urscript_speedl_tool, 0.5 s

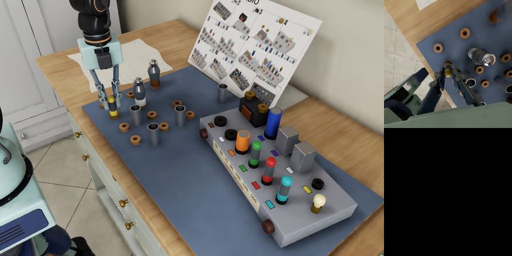R -229 522 716, 0 100 0, 92 0 40, 19. Base. Camera 600, 0 66 75, 100 0 0

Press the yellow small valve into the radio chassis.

speedl(in_tool([-0.048, 0.035, -0.143, 0.00, 0.00, 0.00]), a=5)
rq_move(253)
set_base([0.000, 0.000, 0.000])
